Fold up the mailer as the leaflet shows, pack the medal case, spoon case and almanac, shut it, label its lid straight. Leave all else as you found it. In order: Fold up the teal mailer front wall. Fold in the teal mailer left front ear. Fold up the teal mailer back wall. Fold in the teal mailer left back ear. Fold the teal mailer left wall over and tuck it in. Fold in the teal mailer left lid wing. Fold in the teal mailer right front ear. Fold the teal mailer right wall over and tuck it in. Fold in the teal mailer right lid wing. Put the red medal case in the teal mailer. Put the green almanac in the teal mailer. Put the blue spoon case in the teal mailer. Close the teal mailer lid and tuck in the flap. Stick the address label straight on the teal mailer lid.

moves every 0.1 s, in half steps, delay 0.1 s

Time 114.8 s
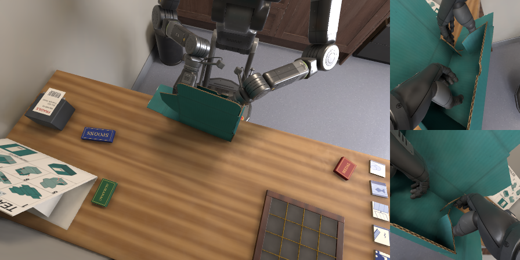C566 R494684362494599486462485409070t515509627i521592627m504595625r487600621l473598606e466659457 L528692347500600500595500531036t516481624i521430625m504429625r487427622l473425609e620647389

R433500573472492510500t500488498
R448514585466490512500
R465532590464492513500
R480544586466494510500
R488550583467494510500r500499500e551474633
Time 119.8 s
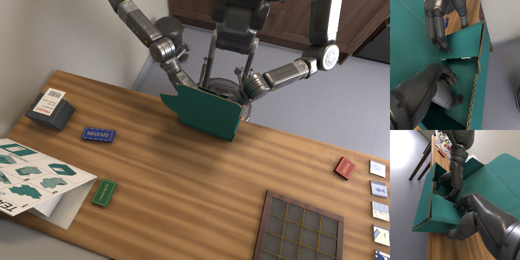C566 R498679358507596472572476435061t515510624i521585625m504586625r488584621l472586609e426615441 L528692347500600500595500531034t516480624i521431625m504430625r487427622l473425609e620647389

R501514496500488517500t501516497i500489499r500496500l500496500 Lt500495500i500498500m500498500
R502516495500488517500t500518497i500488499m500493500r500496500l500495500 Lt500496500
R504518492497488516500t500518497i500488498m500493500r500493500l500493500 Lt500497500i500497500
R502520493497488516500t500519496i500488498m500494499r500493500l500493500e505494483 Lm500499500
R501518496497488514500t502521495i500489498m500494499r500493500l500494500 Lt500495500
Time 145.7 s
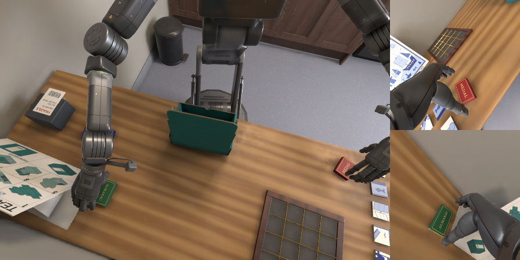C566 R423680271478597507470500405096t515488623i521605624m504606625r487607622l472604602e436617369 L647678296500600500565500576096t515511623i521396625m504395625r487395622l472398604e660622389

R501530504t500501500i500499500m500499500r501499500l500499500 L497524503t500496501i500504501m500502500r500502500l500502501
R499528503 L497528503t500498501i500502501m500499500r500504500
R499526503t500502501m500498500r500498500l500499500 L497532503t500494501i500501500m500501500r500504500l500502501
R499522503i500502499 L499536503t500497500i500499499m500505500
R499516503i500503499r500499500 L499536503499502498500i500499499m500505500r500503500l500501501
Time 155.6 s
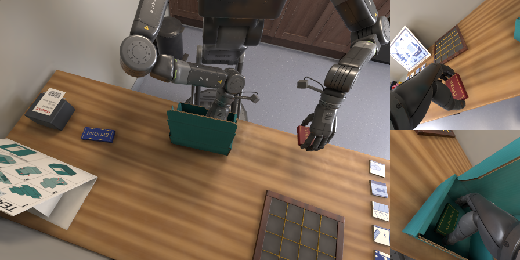C566 R520685331478597505479501402096t515489623i521604625m504605625r487606622l473601604e462611352 L602671320500600500516500599070t515494625i521408626m504409625r487408622l473411609e659631401

R502400523e491450488
R500396528499500498500i500499500r500498500l499502499e488452491
R486396526502496495500m500499500r500499500e468446499
R470396517505494490500t500501501m500498500r500499500e444440510
R462394512507494489500m500499500e432438518
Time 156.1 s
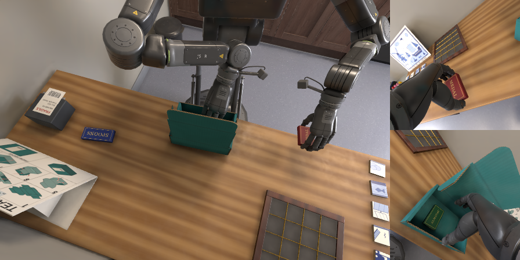C566 R519659336481598505480502402096t515490623i521599626m504604625r488604622l472601604e457598350 L602671320500600500516500599070t515494625i521408626m504409625r487408622l473411609e659631402

R459394511509494488500i500503499m500499500r500499500l500501500e435440526
R459396511509496488500e437442532 L498498501
R458396509509496488500t500501500m500498500r500498500l500499500e435446537
R456396503509496488500t500505501r500499500e437446544
R451402501509496488500t500501500r500499500l500502499
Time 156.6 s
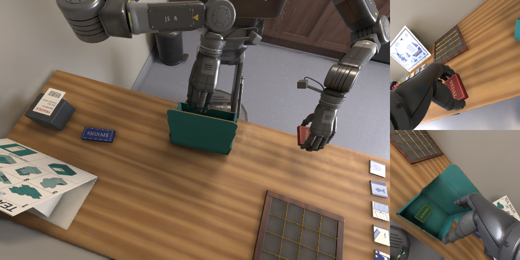C566 R509632338491599511485510402093t515492624i521599626m504602625r488602622l472601604e439583357 L602671319500600500516500599070t515494625i521408626m504409625r487408622l473411609e659631402

R443404491508496486500t500503501m500499500r500499500l500500501
R436414481510494486500t500499500m500499500r500498500l500500501
R423438464509492484500t500502500l500498501
R417466447507492485500t500507501i500502500m500498501l500498501
R416502435503492486500t500500499i500500499m500499500l500499500 L498498501500498500500t501484500i499506501
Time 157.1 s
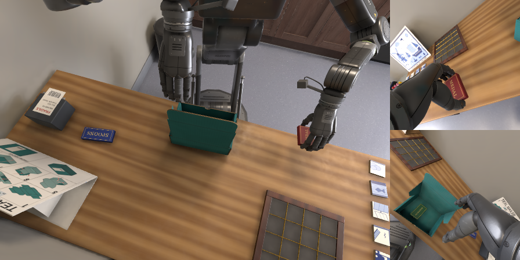C566 R493612333503598519493519402089t515495625i521599626m504600625r488600621l472601604e422575373 L602671320500600500516500599070t515494625i521408626m504409625r487408622l473411609e659632401

R426532431502492489500t500501500i500502499m500498500r500499500l500499501e467524544
R436554430499492492500t500497499i500501499l500502499
R446564433498492494500t500502500i500499500r500498500l500499501
R451574435497494497500t500507501i500496501m500498500 L501500502
R453576436495494498500t500499500i500497500m500499500l500501500
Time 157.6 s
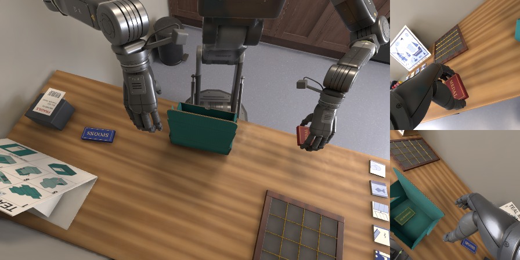C566 R476623315510597521502521402086t515498625i521599625m504598625r488599621l472600605e414582383 L602671320500600500516500599070t516494625i520408626m504409625r487408622l473411609e659631401

R456578439495494498500t500497500r500499500l500499501
R460582442493494498500t500497499m500499500r500499500l500498501 Lt499483499r501501499
R462584444492494501500t500502500
R465586445492494503500t500508501i500498501m500498500r500498500
R468588448491494503500t500501500i500499500m500499500e517530481 Li500506500r500502500
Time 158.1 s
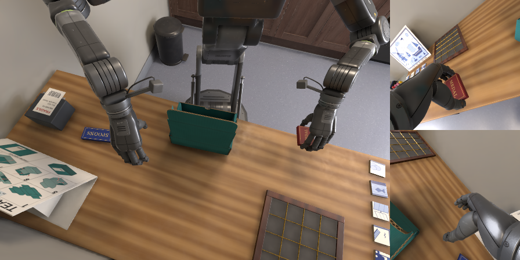C566 R465643299510598517507516402083t515499625i521597625m504596625r488597621l472597606e415591382 L601671320500600500516500599070t516494625i520408626m504409625r488408621l473411609e659631402

R469590450489494504500t500503500i500497500m500499500l500499500e517526481
R469592452486494507500t500497499i501500499e520532480
R471590455486494509500t500501500i501500500m500498500r500499500l500499500
R475584460484494510500t500498500m500499500
R477576466484492510500t500499500
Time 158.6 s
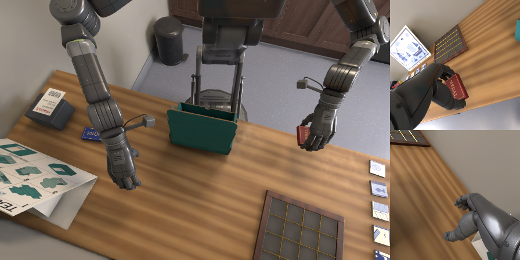C566 R455667286505600507512507401079t515501625i521595625m504595625r488595621l473596606e420599378 L602671319500600500516500599070t516494625i520408626m504409625r488408621l473411609e659631402

R482552475488492507500
R488528485492494503500
R493510494
R500502500498500501500
hold
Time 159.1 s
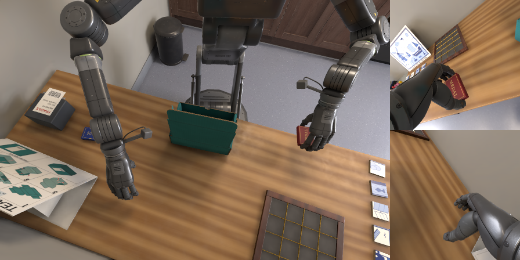C566 R451677280501600500516500401080t515499625i521595626m504594625r488595621l473596606e424605375 L601671320500600500516500599070t516494625i520408626m504409625r488408621l473411609e659631402

Lt498483499r500502500
hold
hold
hold
R503496501
hold
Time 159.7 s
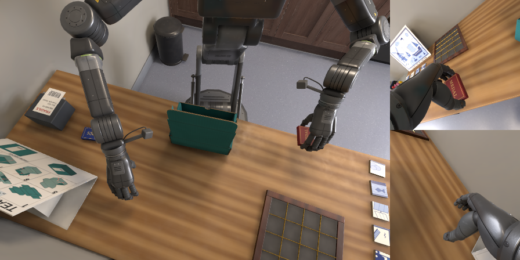C566 R451677280500600500516500401080t515499625i521595626m504594625r488595621l473596606e424605375 L602671319500600500516500599070t515494625i520408626m504409625r488408621l473411609e659631402

hold
R501498504
hold
hold
B498499495
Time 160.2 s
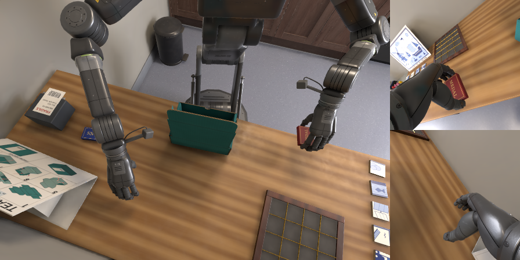C566 R452677280500600500516500401080t515499625i521595626m504594625r488595621l473596606e424605375 L602671319500600500516500599070t515494625i520408626m504409625r488408621l473411609e659631402

B494496482
B487492465
B481489449
B477487440
B476486438
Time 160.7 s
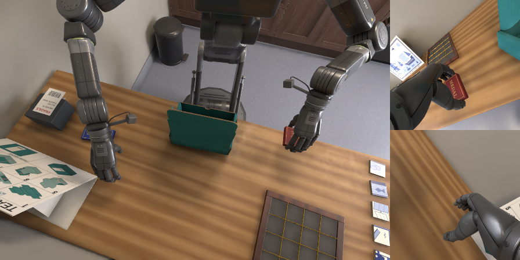C566 R432677298500600500504500400080t515499625i521595626m504594625r488595621l473596606e417605392 L585671319500600500527500596070t515494625i520408626m504409625r488408621l473411609e654631396

B477487442
B482490453
B489494470
hold
hold
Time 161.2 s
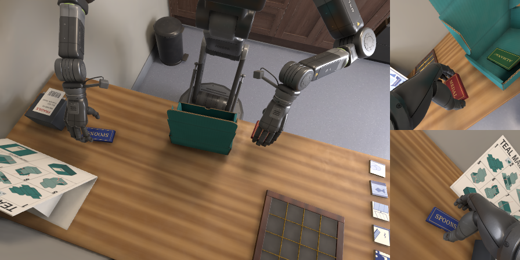C566 R407677329501600499487499401080t515499625i521595626m504594625r488595621l473596606e407605426 L561670324500600500543500590070t515494625i520408626m504409625r488408621l473411609e640631386

hold
hold
hold
hold
Lt500483499i501506501
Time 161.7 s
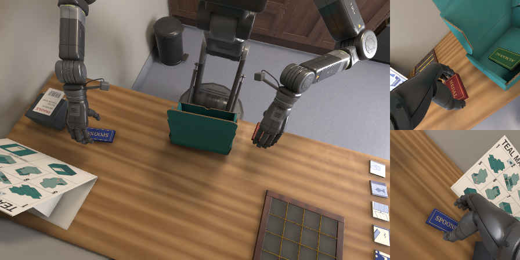C566 R407677327500600500488500401080t515499625i521595626m504594625r488595621l473596606e407605426 L562671323500600500543500590070t515494625i520408626m504409625r488408621l473411609e640631386

hold
hold
hold
R501498502t500499500r500499500l500499501
R499504503t500501500m500499500
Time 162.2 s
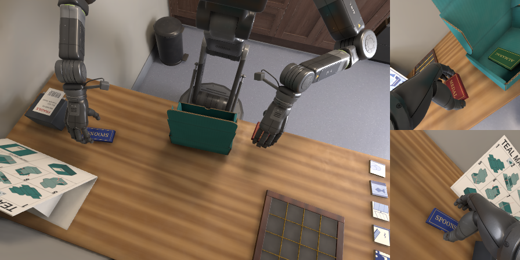C566 R407677327500600500488500401080t515499625i521595626m504594625r488595621l473596606e407605426 L562671323500600500543500590070t515494625i521409626m504409625r488408621l473411609e640631386

R498512505t500506500i499497500m500498500r500497500l500498501
R498522505t500503500m500497500
R495528504500498500500t500503500i500498500r500496500l500497501
R495534504t500500499m500498500
R497538503t500501500r500496500l500497501
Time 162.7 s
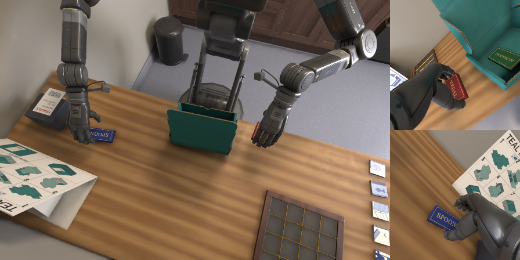C566 R406682328500600500489500401073t515503625i521592626m504592625r488591621l473592608e408607426 L562671323500600500543500590070t515494625i521409626m504409625r488408621l473411609e640631386

R499540503t500507500i500496500m500497500
R499538504t500503500m500496500l500498501
R501526502i500496500
R501514502t500503500i500499500
Rt500509500i500497500m500498500
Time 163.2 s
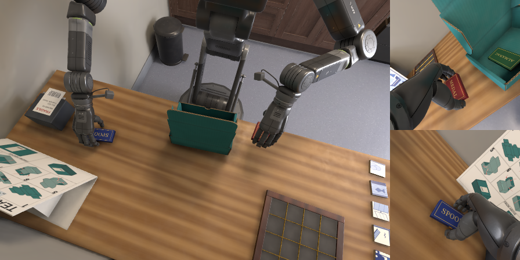C566 R406692328500600500489500401065t515507624i521587626m504587625r488588621l473590609e411612424 L562671323500600500543500590070t515494625i521409626m504409625r488408621l473411609e640631386

Rt500499500i500499500m500499500
R501498502t500501500i500499500m500497500r500497500l500499500
Rt500503500i500496500m500495500r500495500l500496500
Rt500504500r500495500 Lt501483499r499503501
Rt500504500i500496500m500495500r500495500l500496500
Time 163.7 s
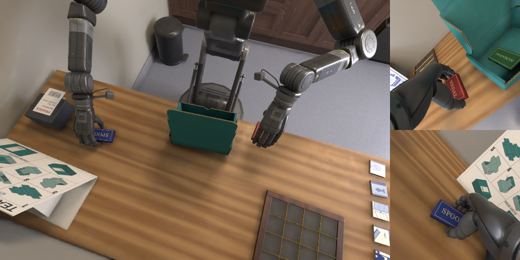C566 R406692328500600500489500401056t515513625i521584626m504583625r488584621l473586609e411613424 L562671323500600500543500590070t515494625i521409626m504409625r488408621l473411609e640631386

Rt500503500i500495500m500495500r500495500l500495500
Rt500503500m500495500r500495500 Lr500501500
Rt500499500i500495500m499500500r500495500l500496500
Ri500495500r499500500l500496500
Rt500505500i500498500m500499500l500495500
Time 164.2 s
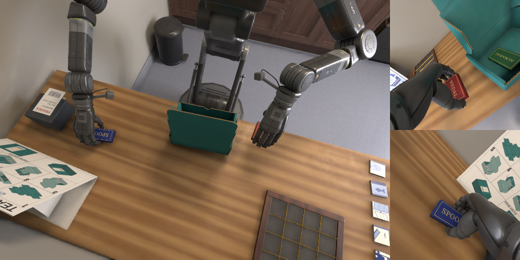C566 R406692328500600500489500401051t515513625i521578626m504579625r488578621l473580609e411613424 L562671323500600500543500590070t517494625i521408626m504409625r487408621l473411609e640631386

Rt500513498i500497499m500496499r500499500
Rt501519497i500493499m500495499 Lt498483499i499506500
Rt501518497i500492499m500495499
Rt500518497i500490499m500494499r500497500l500499500
Rt500517497
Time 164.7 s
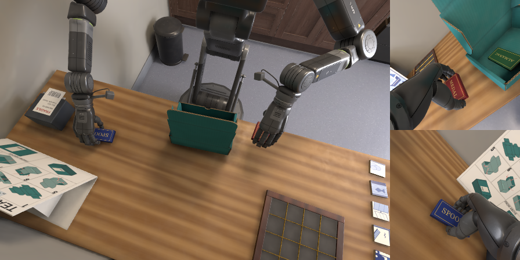C566 R406692328500600500489500401047t516516624i521578625m504578625r487578622l473575609e411613424 L562671323500600500543500590070t516494625i520408626m504409625r487408621l473411609e640631386

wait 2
R501492502 L487492516503500503500
R501484502 L472484534508500505500
R501476502 L464476558519500510500
R501472502 L462470578524502514500
R503468501 L455470587528502518500
R507466502 L444474586527500516500
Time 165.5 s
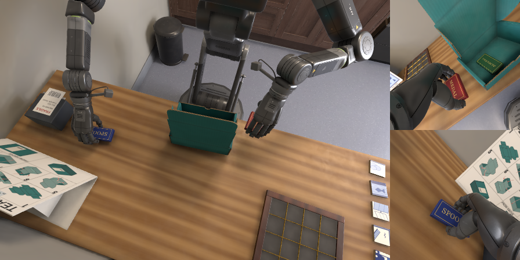C566 R406689328500600500489500401047t516516624i521578625m504578625r487578622l473575609e410611425 L555667334493599512543492590070t516494625i520408626m504409625r487408621l473411609e639633385

R511466500 L426482572521498510500
R515468501500502500500 L412488556513496506500
R527470503500504500500e491482505 L397494533504492499500
R536472504500504500500 L394496513495488493500
R542474504500504500500 L391496493485486488500
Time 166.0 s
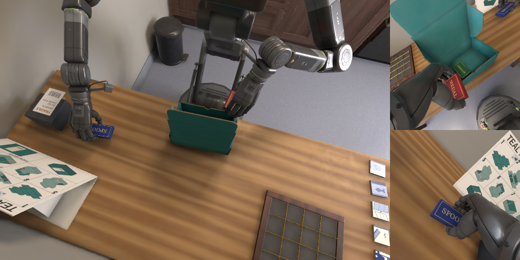C566 R409681328500600500487500401047t516516624i521578625m504578625r487578622l473575609e408607426 L535663351485595526541482589070t516494625i520408626m504409625r487408621l473411609e623642381

R544476505500506500500 L396494476477486485500
R546476504500506500500 L401496462472484482500
R544476505500506500500 L414506451472482482500
R544478503500504500500 L438536448478486487500
R542478504500504500500 L463566452486490490500e465500498
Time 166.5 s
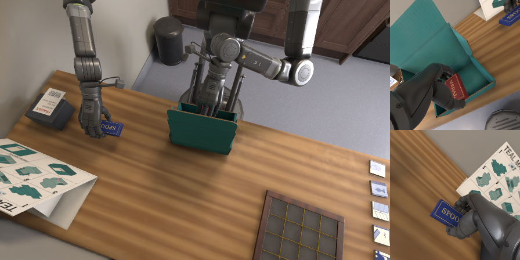C566 R420675329500600500482500402047t516516624i521578626m504578625r487578622l473575609e407606427 L508663343496600507527495596070t516494625i520408626m504409625r487408621l473411609e589646371

R536480504500504500500 L488584466e495508508
R531484504 L498586477e506514517
R522488503500502500500 L503580490e510516522
R516490503 L503568497e509514518
R511492502 L504548501
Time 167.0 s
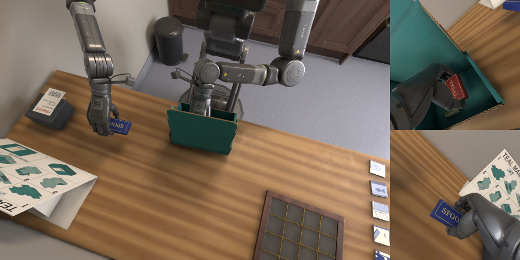C566 R428672329500600500479500402047t516516624i521578626m504578625r487578622l473575609e407606426 L502683334501600500522500598070t516494625i520408626m504409625r487408621l473411609e585648373

R509494501 L504532501
R506494500 L504516501
R507494502501502502500 L503510501
L503506501
R503496501500500500500 Lt499488500i501504501m500507500
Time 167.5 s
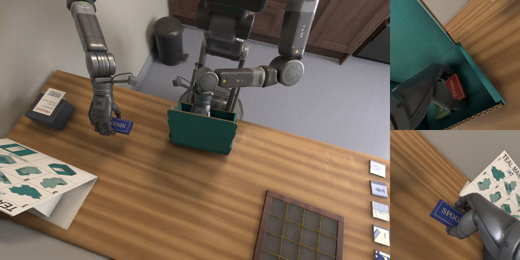C566 R430671329500600500479500402047t516516624i521578625m504578625r487578622l473575609e407606426 L503691334500600500522500598070t516494625i520408626m504409625r487408621l473411609e586649375

Lt500496500i500501500m500502500r500501500
Lt500501500i500499500m500499500r500499500
Lt500501500m500499500r500498500l500498500
Lt500501500i500498500m500498500r500497500
Lt500502500i500497500m500497500r500497500l500498499
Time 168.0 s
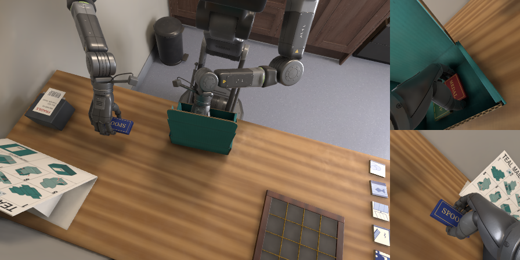C566 R430671329500600500479500402047t516516624i521578626m504578625r487578622l473575609e407606426 L503692334500600500522500598073t516496625i521407626m504407625r487407621l472410609e586649376

Lt500507500i500495500m500495500r500495500l500495498
Ll500491496
Li500499499r500498500l500495498
Rt499517497m501494499r500497499 Lt499502499l500497499
hold
